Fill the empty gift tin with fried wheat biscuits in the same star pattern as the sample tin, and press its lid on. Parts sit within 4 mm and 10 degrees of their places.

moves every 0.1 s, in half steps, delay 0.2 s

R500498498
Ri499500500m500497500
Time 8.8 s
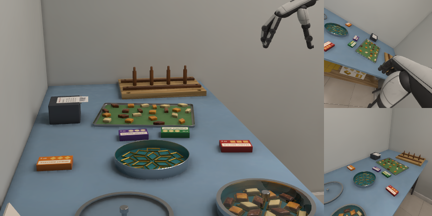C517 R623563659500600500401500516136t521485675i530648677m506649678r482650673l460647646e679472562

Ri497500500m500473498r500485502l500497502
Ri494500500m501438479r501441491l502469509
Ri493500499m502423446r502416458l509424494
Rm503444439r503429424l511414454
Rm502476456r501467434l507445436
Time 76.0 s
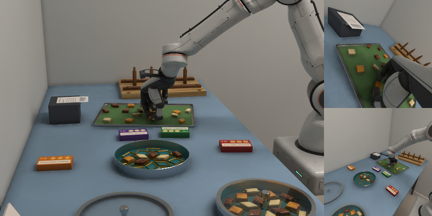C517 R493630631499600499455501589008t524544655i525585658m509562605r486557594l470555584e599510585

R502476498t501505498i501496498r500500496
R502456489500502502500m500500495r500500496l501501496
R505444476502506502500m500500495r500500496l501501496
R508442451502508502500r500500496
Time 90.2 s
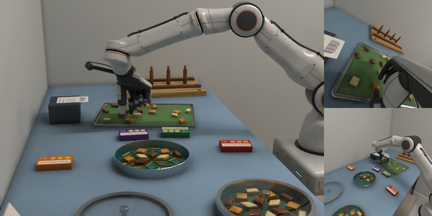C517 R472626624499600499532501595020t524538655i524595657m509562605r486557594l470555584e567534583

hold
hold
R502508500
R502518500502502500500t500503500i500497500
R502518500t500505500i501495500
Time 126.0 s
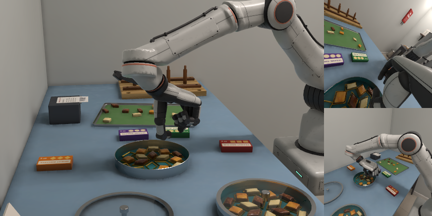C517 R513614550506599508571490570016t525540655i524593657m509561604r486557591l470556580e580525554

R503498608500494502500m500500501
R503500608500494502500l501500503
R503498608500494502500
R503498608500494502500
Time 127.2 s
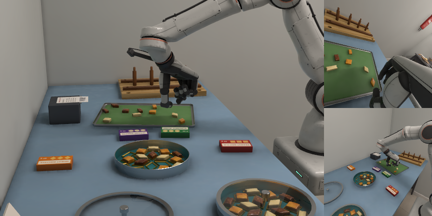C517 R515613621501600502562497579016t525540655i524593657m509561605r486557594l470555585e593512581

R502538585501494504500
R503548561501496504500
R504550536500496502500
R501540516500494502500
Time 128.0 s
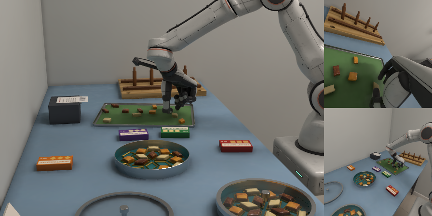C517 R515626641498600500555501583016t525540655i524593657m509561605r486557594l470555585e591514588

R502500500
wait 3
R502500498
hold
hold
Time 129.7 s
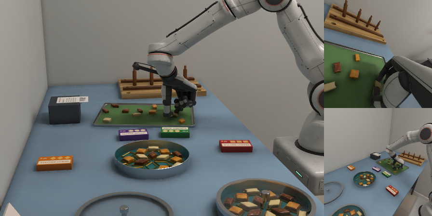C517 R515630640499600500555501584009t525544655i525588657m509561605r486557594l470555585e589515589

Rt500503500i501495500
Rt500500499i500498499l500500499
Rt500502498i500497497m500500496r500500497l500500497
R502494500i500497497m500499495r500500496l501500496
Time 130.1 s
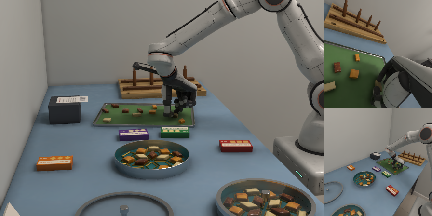C517 R515630640499600500555501584006t524546655i526584658m509561605r486557594l470556585e589515589

R502484500t501505499i501496499r500500496l501501496
R501466494m500500495r500500496l501501496
R499450488500506500500m500500495r500500496l501501496
R498440472500510500500r500501496l500501497
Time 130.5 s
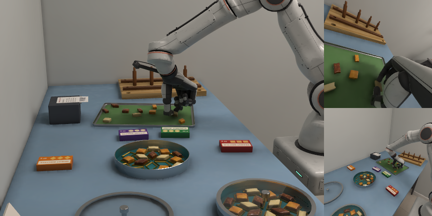C517 R515627640498600500555501584005t524546655i526583657m509561600r486557589l470556580e591514588

R493436448500510500500m500500496r500501496l500501497
R490444424498510500500
R486464407498510500500m500501497r499501497l500501497
R484482397498512500500
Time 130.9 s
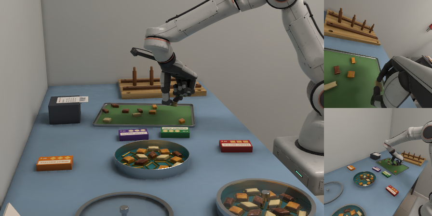C517 R513614630498600500561502579005t524546655i526583657m509561594r486558584l470558576e594512584

R483494395498510500500m500502498r499502498
R483500393498510500500
R483502393496510501500
R483502395496510501500
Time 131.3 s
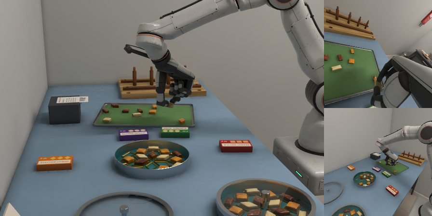C517 R510611610497600500566502575006t524546655i526583657m509563592r485559582l469558574e592513580

R485500393496510501500
R485500393496512501500
R483500395496512501500
R483500395496510501500
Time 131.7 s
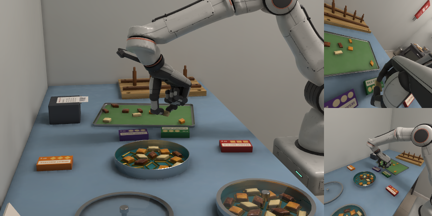C517 R506612584496600499573503568006t524546655i526583657m509563592r485559582l469558574e585517571

R485500393496510501500
R485500395497510503500
R483500395497510503500
R483502393496510501500
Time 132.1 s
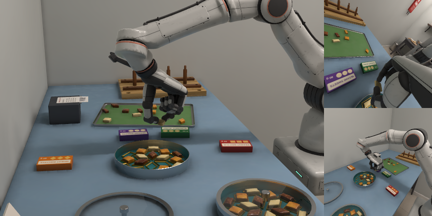C517 R502612564496600499578504563006t524546655i526583657m509563592r485559582l469558574e581522565

R483508395496510501500
R485522403497510503500
R487538413497510503500
R489548433497510503500
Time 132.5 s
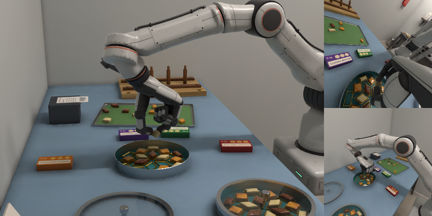C517 R498614539495600498583505556006t524546655i526583657m509563592r485559582l469558574e572533554

R493552460497510503500
R496546482497510503500
R499534494497508503500
R500518500
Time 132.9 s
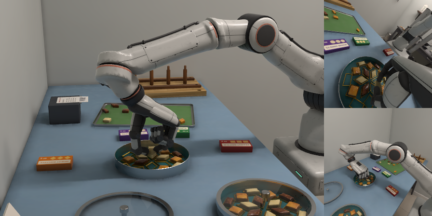C517 R496623528494600498587506550006t524546655i526583657m509563592r485559582l469558574e568539549

R500506502498502500500
hold
hold
hold
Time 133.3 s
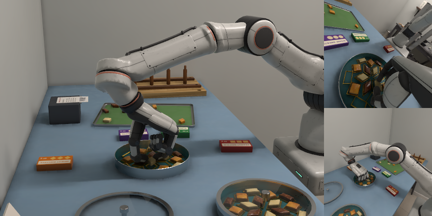C517 R496627528493600498588507547006t524546655i526583657m509563592r485559582l469558574e567541549

hold
hold
R503496503
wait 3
R500506502500502502500t501504498i500497498
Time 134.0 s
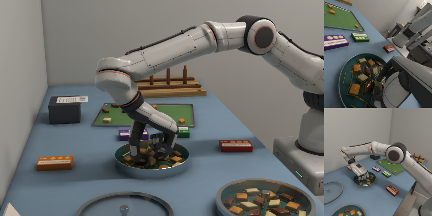C517 R496627528493600497588507547006t524546655i526583657m509563592r485559582l469558574e567541549

R500514502498502502500t500501500i500499500
Rt500499500i500501500
Rt500498500i500502500
R502498502t500497500i500503500
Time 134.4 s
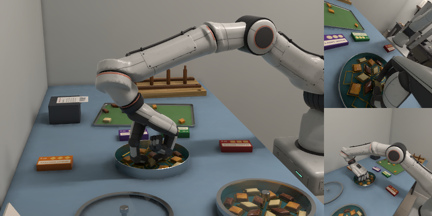C517 R496628528492600497588508546006t525546655i525583657m509563592r485559582l469558574e567541549

R502496502t500496500i499506500m500499503r500499503l500499502
R503488503i499506500m500499508
R501474504t500499499m500500509r500498509l501498508
R498458509502494500500m500500508r500499507l501498506
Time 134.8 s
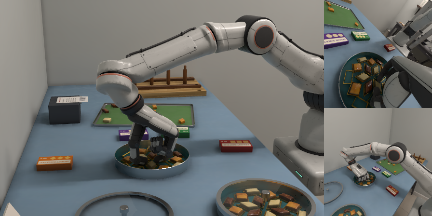C517 R496629528492600497588508546011t524543655i525587657m509563592r485559582l469558574e567541549

R496442517502486502500m499500506r500499506l500500504
R492434539504484501500t500498500i500502499m499500503r500500503l500500502
R485436563504484501500m500500503r500500503l501500503
R477452583504484501500l501500502
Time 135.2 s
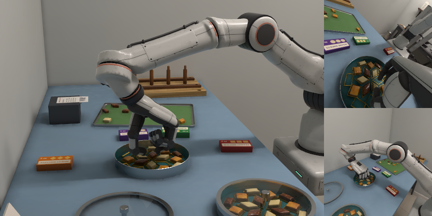C517 R495619531492600497585509552014t524542654i525591657m509562603r486557591l469556581e570537551

R472470598504482501500l501500502
R471488604506482501500
R470496609506484501500l500499501
R472500606504484501500
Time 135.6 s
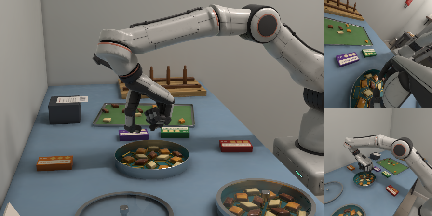C517 R490610549491600499577508563017t524540654i525593656m509562605r486557594l470556584e571533558

R470500609505484503500
R470498607505482503500
R471498604507482503500
R471498604507484503500
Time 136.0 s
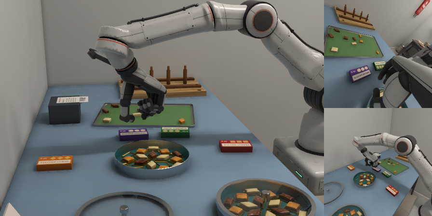C517 R483610572490600500569507572017t524540654i525593656m509562605r486557594l469555585e571531566

R471500604505484503500
R470500607505484505500
R472500606505482505500
R471498604505482505500
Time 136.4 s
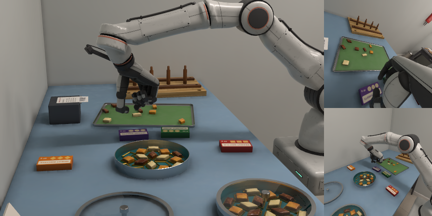C517 R477610592490599502560505580017t524540654i525593656m509562605r486557594l469555585e570530571

R471498604503484505500
R470500605503484505500
R470500607505482505500
R470498605505482505500
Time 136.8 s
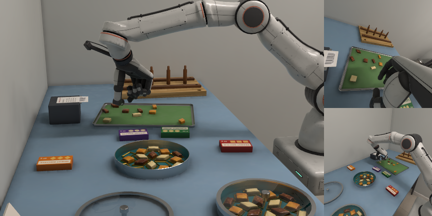C517 R470610617487599502548505588017t524540654i525593656m509562605r486557594l469555585e569531581

R471498604503484505500
R471500604503484505500
R470500605505484505500
R470504605505484505500
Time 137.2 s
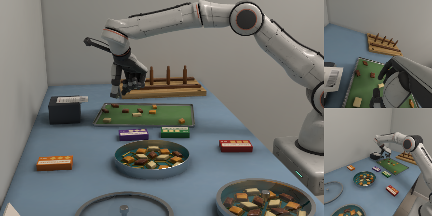C517 R464610640485599502536504593017t524540654i525593656m509562605r486557594l469555585e567535590

R471514601504482507500
R474532589504482507500
R479548574504484507500
R486556548504484507500
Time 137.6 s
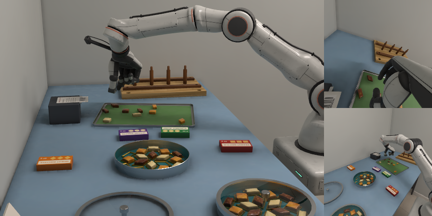C517 R457612662482598502523502597017t524540654i525593656m509562605r486557594l469555585e564541599

R493554526504484507500
R498540509501488506500
R500526502501492504500
R500510498501496504500
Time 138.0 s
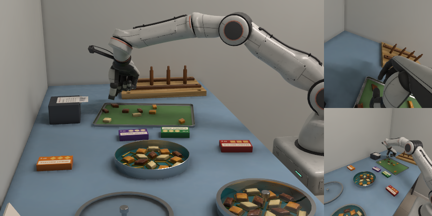C517 R454624672480598501511501599017t524540654i525593656m509562606r486557594l469555585e565543603

hold
hold
hold
hold
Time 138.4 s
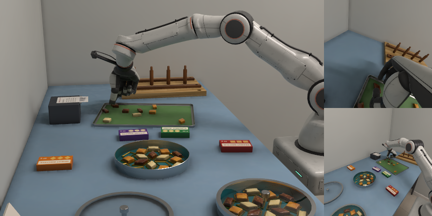C517 R454626672478598501509501600017t524540654i525593656m509562606r486557594l469555585e565542603

hold
R503498497
R503498495
hold
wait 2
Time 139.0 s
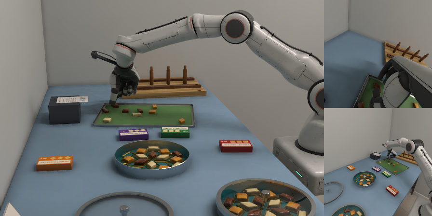C517 R454626671478597501509501600017t524540654i525593656m509562606r486557594l469555585e565541603

R502508500
R502516500502502500500t500503500i500498500
R502516500502504500500t500505500i500495500
R502508498
Rt500503500i500495500
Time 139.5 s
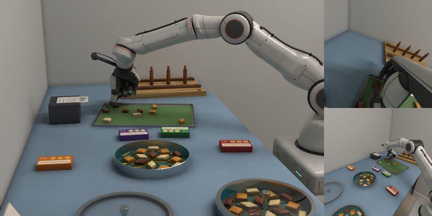C517 R454629671478598502510501600015t524541654i525592656m509562606r486557594l469555585e564543603

Rt500502500i501495500
Ri501495500
Rt500502500i501495500
Rt500503500i500495500
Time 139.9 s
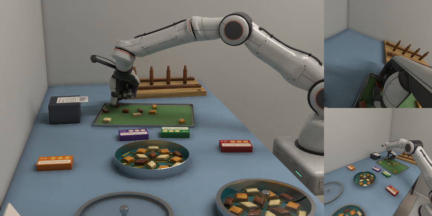C517 R454630671478598502510500599008t525545654i525586656m509562605r486557594l469555585e564543603

Rt500499500i499500500
R502496500t500501499i500498499m500500499r500500499l501500499
R502488498t500503498i501497498m500499495r500500496l501501496
R503474497t500505498i501495498
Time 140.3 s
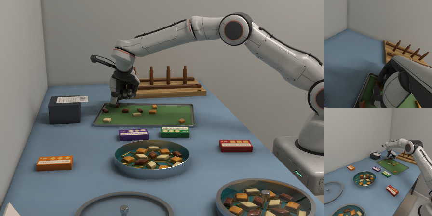C517 R454629671478598502510500599006t524546655i525584657m509562605r486557594l469555585e564543603

R505454493m500500495r500500496l501501496
R507440484m500500495r500500496l501501496
R512432463r500501496
R522432442m500500496r500501496l500501497
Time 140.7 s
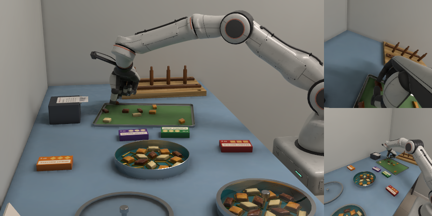C517 R454623671478597502510500599006t524546655i526583657m509562600r486557589l470556580e566539601

R530448422m500500496r500501496l500501497
R535466406500498498500
R537484398m500501497r500501497l500501498
R537494396
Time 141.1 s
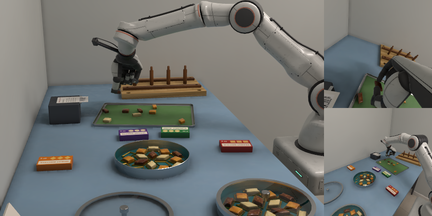C517 R459611657477597502510500599006t524546655i526583657m509562594r486558584l470558576e574528594

R537500398r499502498
R539500395500498498500
R539500397
R539500395
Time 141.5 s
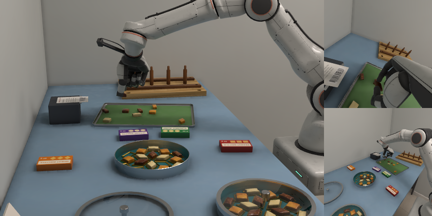C517 R466609638477597502510500600006t524546655i526583657m509563592r486559582l469559574e580521587

R537500396498498498500
R537500398
R538502400
R539502397
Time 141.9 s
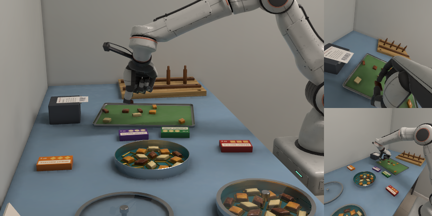C517 R474609613477597503508499600006t524546655i526583657m509563592r485560581l469559574e590514577

R537500398
R537500396498498498500
R537500398
R539500397
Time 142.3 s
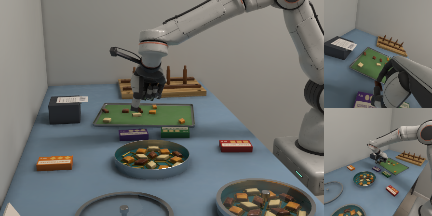C517 R482610591477597502508499600006t524546655i526583657m509563592r485560581l469559574e595512570

R537500398498498498500
R537500398
R539500397
R539502395497498497500
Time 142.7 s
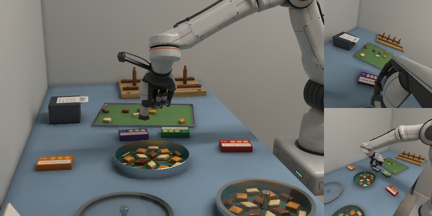C517 R489609572477597502507500600006t524546655i526583657m509563592r485560581l469559574e598511566

R537506398
R536514400498498498500
R531530409
R529546424
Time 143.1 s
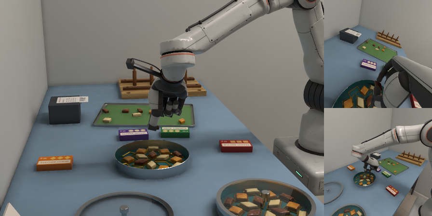C517 R498610547478598502506500600006t524546655i526583657m509563592r485560581l469559574e599512557

R520554449498498498500t502504499m500501499
R512554471
R506542490
R504526499
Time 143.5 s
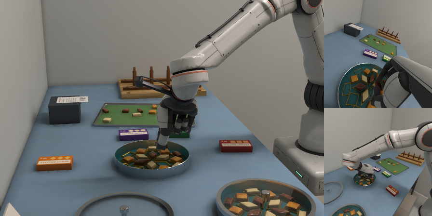C517 R502620532478598501505500600007t525545655i526583657m509563591r485560581l469559574e596515551

R500510502498498500500
hold
hold
R502498502
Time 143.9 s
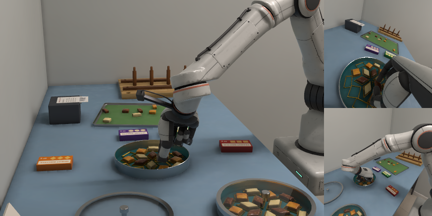C517 R503625531478598501505500600007t526545655i526583657m509564591r485560581l469559574e596516550

hold
hold
Rt499505498
R501498504
hold
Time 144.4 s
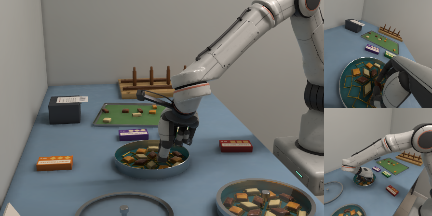C517 R503625531478598500505501600007t525545655i526583657m509564591r485560581l469559574e596516550

hold
hold
R503506503500492500500t500502499i500498499
R503512503500486500500t501500500i500499500
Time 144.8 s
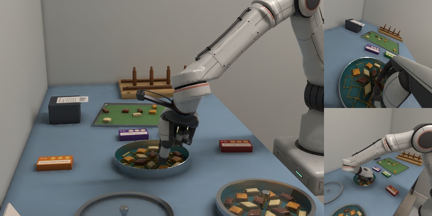C517 R503625532478598500505501600007t524545655i526583657m509564591r485560581l469559574e596516550

R503510503498490500500t500499500i500501500
Rt500498500i500502500
Rt500497500i500503500
R502494502500500500500t500495500i499508500m500499506r500499502l501498503
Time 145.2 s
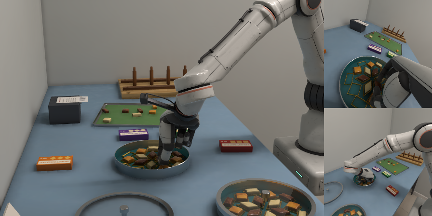C517 R503628532478598498498501600008t525545655i526584657m509564591r485560581l469559574e597515551

R502486502t500498500m500500508l501497504
R501476504m500500509r500498509l500499503
R499460513500498500500m499499508l501497504
R497446525500496500500i500501500r500500505l501498504
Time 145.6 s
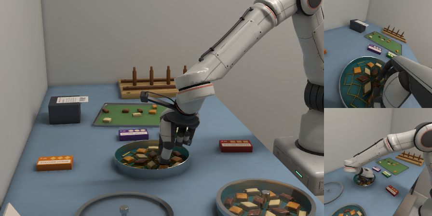C517 R503626532478598498498501600015t525541655i525591657m509563598r486559584l469556577e597515551

R492440549500494500500t499494499i499506499m500500503r500500503l501498504
R489446574t499493499i499507499m500500502r500500503
R485462591500496500500t499494500l501501502
R483480600500496500500r500500502
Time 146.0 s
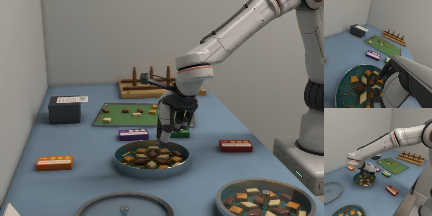C517 R501614542478598497494501600021t524537654i524597656m509562604r486557592l470554582e603510559

R482492606500496502500l500501502
R482498606502496502500
R483500602502496502500
R482500604502496502500
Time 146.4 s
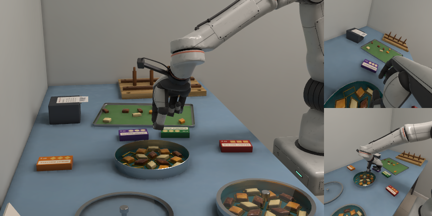C517 R497611563478598496490502600025t523534655i524599656m509562605r486557594l469555584e607507567

R482498606502496502500l501500500
R482498606502496500500
R482498604502496502500
R481500602502496502500
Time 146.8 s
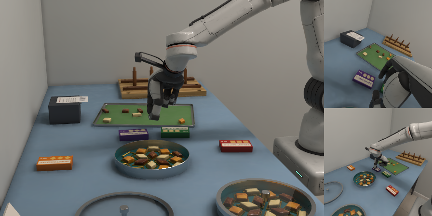C517 R493611586479598495487502599025t523534655i524599656m509562605r486557594l470555585e608506573

R483500602502496502500
R482498604502496502500
R482498604502496502500
R482500604502496502500
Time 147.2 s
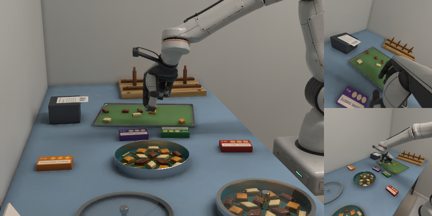C517 R489611608479598495483502598025t523534655i524599656m509562605r486557594l470555585e607507578

R482500604500496502500
R481500602500496502500
R481504602502496502500
R483512600502496502500
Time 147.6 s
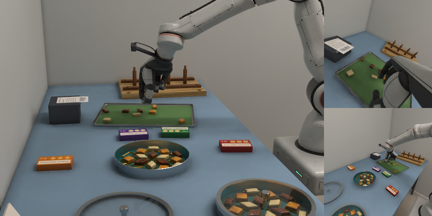C517 R485611628480598494479502598025t523534655i524599656m509562605r486557594l470555585e604508582

R483528594503496503500
R485542581503496503500
R490552555502496502500
R494552530502496502500
